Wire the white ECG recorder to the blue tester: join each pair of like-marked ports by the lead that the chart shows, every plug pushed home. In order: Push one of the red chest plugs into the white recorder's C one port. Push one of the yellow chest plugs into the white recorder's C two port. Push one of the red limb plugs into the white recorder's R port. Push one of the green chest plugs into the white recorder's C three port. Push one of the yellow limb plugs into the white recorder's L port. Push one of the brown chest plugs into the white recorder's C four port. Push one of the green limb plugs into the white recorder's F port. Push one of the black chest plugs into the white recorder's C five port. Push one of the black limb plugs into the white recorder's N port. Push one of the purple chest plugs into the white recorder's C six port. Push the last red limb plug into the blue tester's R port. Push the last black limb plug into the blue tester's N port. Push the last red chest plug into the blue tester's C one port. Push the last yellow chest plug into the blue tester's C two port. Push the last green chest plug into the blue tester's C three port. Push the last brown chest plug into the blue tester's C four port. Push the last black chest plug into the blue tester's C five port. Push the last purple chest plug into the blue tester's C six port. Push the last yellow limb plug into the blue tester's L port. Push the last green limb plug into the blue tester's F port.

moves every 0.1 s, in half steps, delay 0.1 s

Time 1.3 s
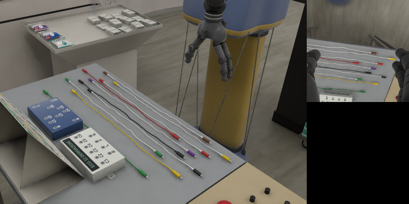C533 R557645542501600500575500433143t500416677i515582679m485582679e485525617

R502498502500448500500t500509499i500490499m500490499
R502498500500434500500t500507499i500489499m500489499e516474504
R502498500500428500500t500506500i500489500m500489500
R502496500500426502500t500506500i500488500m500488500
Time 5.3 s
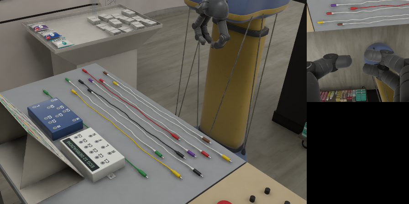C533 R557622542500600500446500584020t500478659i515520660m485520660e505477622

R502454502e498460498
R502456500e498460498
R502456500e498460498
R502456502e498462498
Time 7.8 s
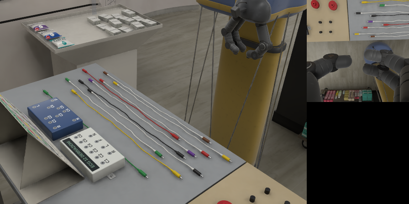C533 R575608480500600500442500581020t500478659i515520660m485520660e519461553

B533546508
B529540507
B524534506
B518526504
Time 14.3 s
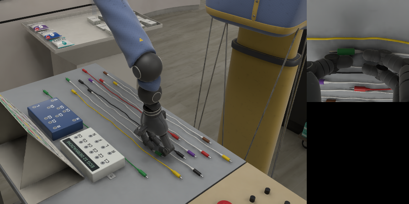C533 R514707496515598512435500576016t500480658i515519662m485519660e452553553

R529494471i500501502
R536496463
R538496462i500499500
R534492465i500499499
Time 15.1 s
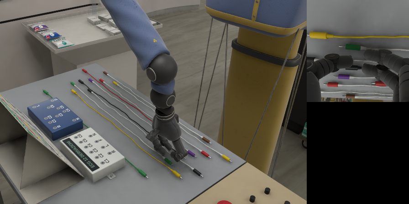C533 R524701486515598512435500576016t500480658i515519661m485519660e458551545

hold
hold
R502498498
hold
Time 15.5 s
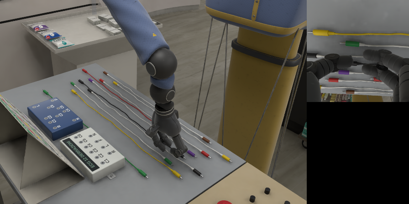C533 R524699486515598513435500576016t500480658i515518660m485519660e458551545

hold
hold
R504498500
hold
R504498500
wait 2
R504470500
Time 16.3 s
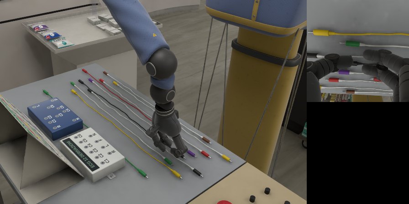C533 R524699486515598513435500576016t500480658i515518660m485519660e458551545

R506440501500502502500e494458503
R514418503500516502500e485452515
R527414507500534504500e480464524
R541424508497554506500e480482522
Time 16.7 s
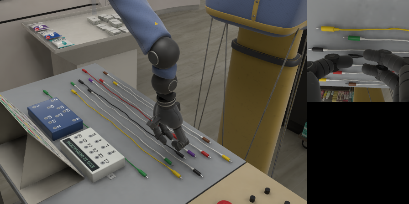C533 R525687486515598511441500581016t500480658i515518660m485519660e454542548

R551444509497568508500e486496519
R558460508497574508500e495510506
R560470508497574508500e505514494
R562488508499576510500
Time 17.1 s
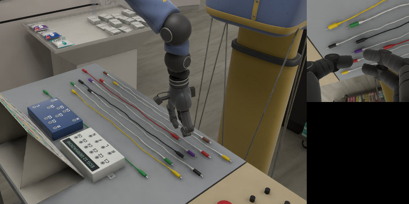C533 R536676487513599501486500599016t500480658i515518660m485519660e453542550

R560502508501576510500
R559528510503576508500
R558542508503574508500
R556550507503572508500
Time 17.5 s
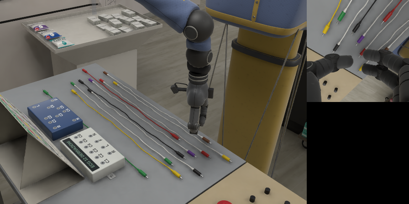C533 R546677489506600497535500594016t500480658i515518660m485519660e458548544

R552548505503566508500e546554460
R540538504503550506500
R528524503504532504500
R514512503502516502500
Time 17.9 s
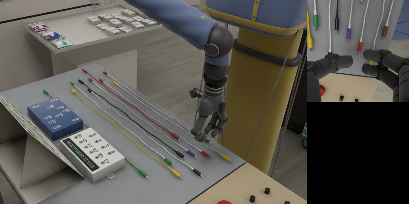C533 R557688490500600499575500566016t500480658i515518660m485519660e469561535

hold
hold
hold
R502522500500498500500
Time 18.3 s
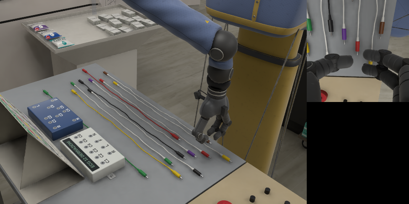C533 R557689490500600500578500562016t500480658i515518660m485519660e469562535

R500548502
R498568504500496500500
R495574506
R498566504e505540509
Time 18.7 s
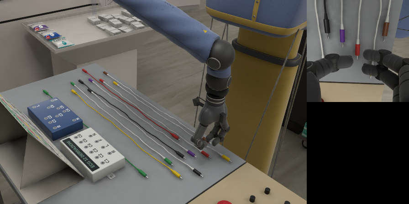C533 R557700491500600500577500564016t500480658i515518660m485519660e471571536

R500548504
R493528511
R488514519
R486508517
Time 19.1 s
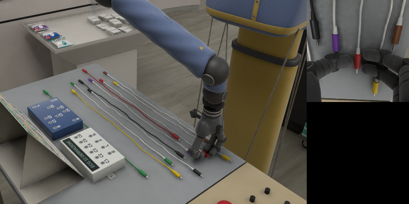C533 R555709492500600500577500564015t500480658i515518659m485518659e470575538

R495506510500498500500
Ri500502502
Rt500499502m500502502
hold
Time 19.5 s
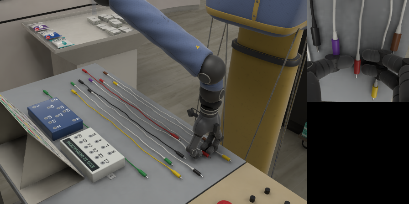C533 R554709494500600500576500565014t500481657i515517659m485517659e469575539

R500506502i500503502
Rm500502502
Ri500503503m500502503
Rt500498502m500503503
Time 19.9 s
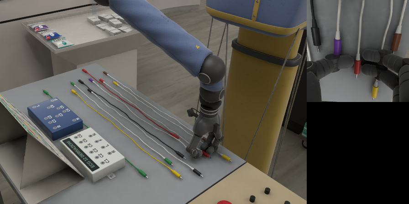C533 R554709494500600500576500565014t500481658i515518659m485518659e469575539

Rt500504501i500497501m500497501
Ri500496501m500496501
hold
Rt500503501i500496501m500496501
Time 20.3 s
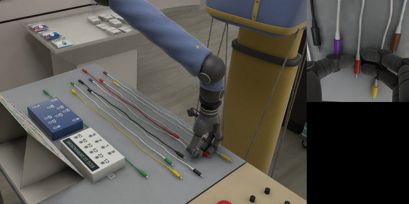C533 R554709494500600500576500565008t500484658i515515659m485515659e469575539

Rt500503501i500496501m500496501
Rt500498501i500496501m500501501
Rt500502499i500498499m500498499
Ri500498499m500498499
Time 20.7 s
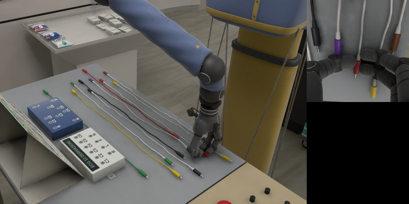C533 R554709494500600500576500565005t500485658i515512660m485513660e469575539

R500498500
R500480500
R498458504500510500500
R495438510500528500500
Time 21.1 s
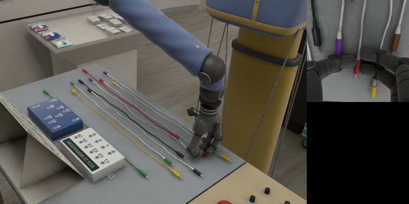C533 R554706494500600500577500564005t500485658i515512660m485513660e468572539

R490432517500548500500
R484432521500564502500e470474523
R476438516502574502500e475450512
R471446507506578501500e482440504
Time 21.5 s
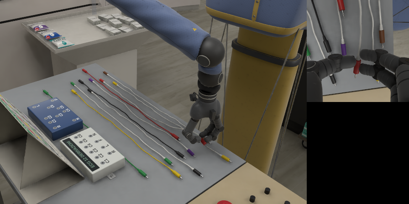C533 R551693497500600499595500531005t500485658i515512660m485513660e462565543

R464454494508578499500e481444508
R458464482510578499500e483442506
R450470473512576497500e481458514
R447472471513576495500e475486528
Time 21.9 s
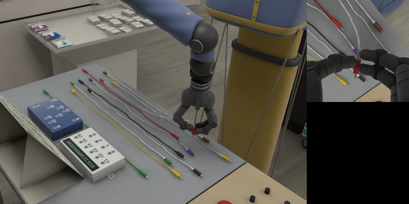C533 R542684495501600505597500474005t500485658i515512660m485513660e458553545

R446474473513576493500e468506541
R446474473511576491500e465510547
R446476473509576491500e462528557
R446476473507574491500e462536563
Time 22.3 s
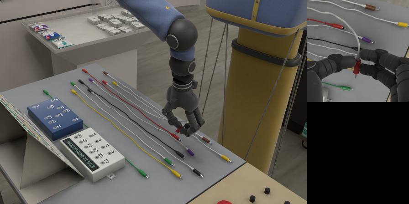C533 R530679490512599510568500426005t500485658i515512660m485513660e451556555

R446476473507576489500
R448476475505576486500
R446476475502574484500
R442478474500574482500
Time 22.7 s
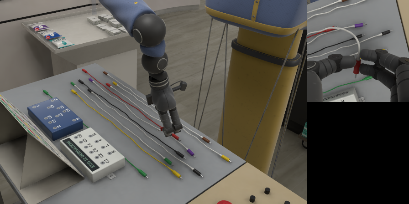C533 R518674484525597505518500402005t500485658i515512660m485513660e442562571

R438480478498572478500e460534599
R438484478493572473500e461540615
R434486477487570471500
R432490481483568468500
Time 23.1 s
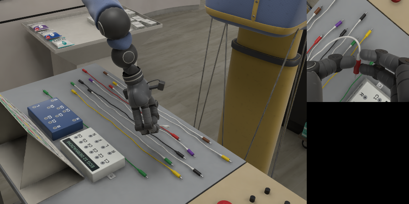C533 R505670478539591485465500406005t500485658i515512660m485513660e435570593

R432490481477568468500
R433492483473568469500e491572654
R435494484467566471500e501572651
R435494482462566476500e514574644
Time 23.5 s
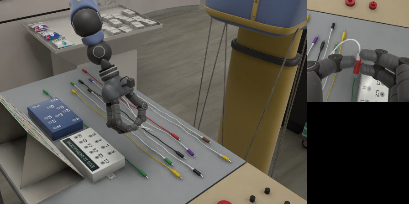C533 R490668473543576452425501434005t500485658i515512660m485513660e432584623

R437494482460566480500e525578631
R440494480457564484500e533580612
R445500483457560490500e543588591
R457510486456554494500e551594569
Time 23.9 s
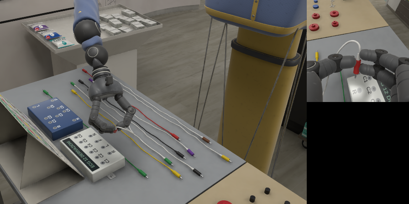C533 R475666468522554419403501474005t500485658i515512660m485513660e438599645

R467524489454548497500e562604548
R483540492452540499500e573616529
R496556498449532503500e585626512
R506560501453526505500e587620496
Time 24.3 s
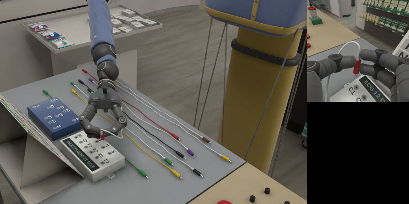C533 R467672466496527404400501505005t500485658i515512660m485513660e451620651

R508552501461520506500
R508534501473514505500
hold
R508502499
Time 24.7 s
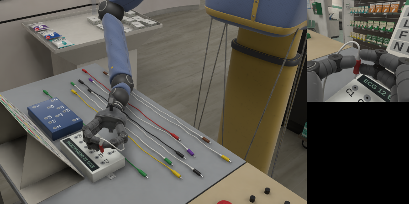C533 R466681466484504401401500516004t500485658i515512660m485513660e463634650

R508498499498502502500
R506498499
hold
hold
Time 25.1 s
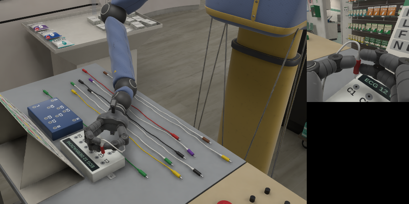C533 R467681466483503402402500517004t500485658i515512660m485513660e463635649

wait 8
R504496500
hold
hold
R502500500
R500510500
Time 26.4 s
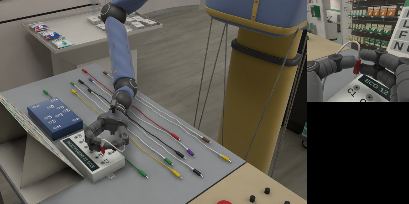C533 R467681466483503402402500517004t500485658i515512660m485513660e463635649

R500520502
R500524504
R498522504
R500516500
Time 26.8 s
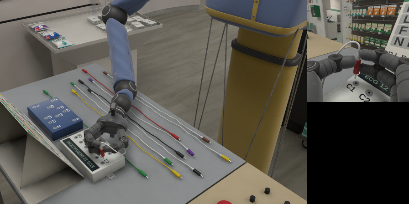C533 R467685466483503402402500517004t500485658i515512660m485513660e465637649

R501510494
R503508492
R503506492e499500488
R506506501502500504500
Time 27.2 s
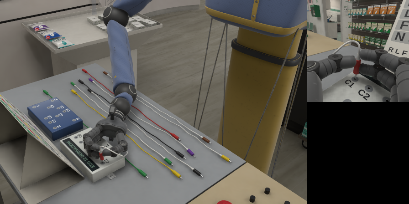C533 R466688465483503402402500517004t500485658i515512660m485513660e466638647

R507504507501500506500
R507506509501500506500t500503499m500497499
R505506507i500498499m500497499
R504504502500500502500t500503498m500496499
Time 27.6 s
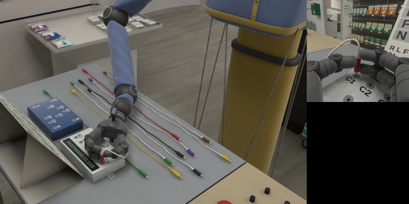C533 R467689466483503402402496517003t500486658i515511659m485513660e466638647

Rt500504498i500497499
Rt500505497m500496498
Ri500496498m500495498
Rt500506497i500495498
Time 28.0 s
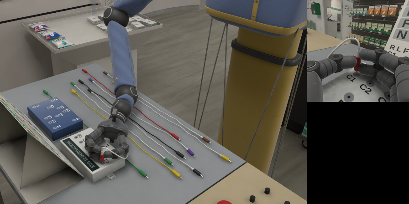C533 R467690466483503402402496517003t500486658i515511660m485512660e466638647

R502502500m500494498
R502506500
R502506500t500508496i500494497m500493497
hold
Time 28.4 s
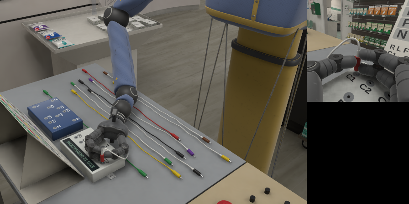C533 R467691466483503402402496517002t500486659i515511660m485512660e467638647

Rt500509495i500493497
hold
Rt500507496i500494497m500494497
Rt500503499i500498499m500498499
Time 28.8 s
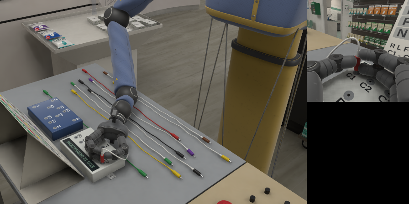C533 R467691466483503402402496517002t500486659i515510660m485512660e467638647

Rt500499500i500501500m500501500
Rt500498500i500503500m500502500
Rt500496500i500504500m500504500
Rt500495500i500505500m500505500
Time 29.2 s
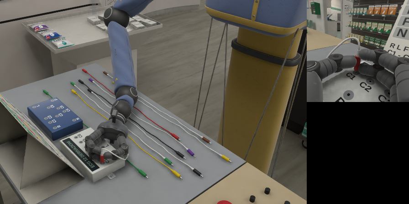C533 R467691467483503402402496517005t500485659i515512660m485513660e467639647

R504496500t500495500i500506500m500505500
hold
Rt500499500
hold
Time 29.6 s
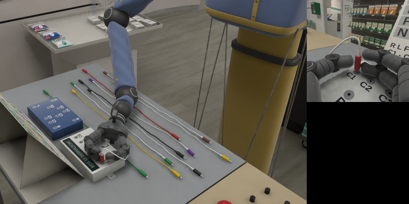C533 R467691466483503402402496517016t500480659i515518660m485518660e467639647

R502496498
R499490492500500496500
R495484487499500492500
R497486490
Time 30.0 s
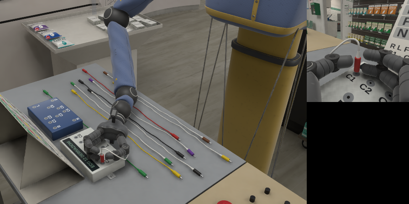C533 R466690465483503402402499517016t500480659i515519660m485518660e466638646

Rt500505500i500496500m500496500
R502496500500500498500t500506500i500495500m500495500
Ri500495500m500495500
Rt500499500i500495500m500495500
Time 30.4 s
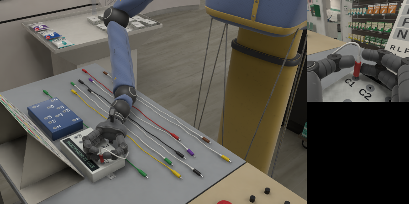C533 R466689465483503402401500517008t500485659i515514660m485515661e466638646

Ri500495500m500500499
Ri500494499m500500499
R504498500i500494499
Rt500504498i500497498m500496499
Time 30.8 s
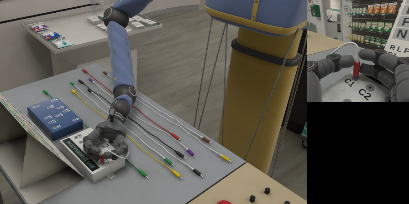C533 R466689465483503402401500517008t500482659i515510661m485515660e466638646

Rt500512494i500493495m500491496
Rt500518489i500488492m500486493
Rt500519488i500486491m500485492
Rt500517489i500486492
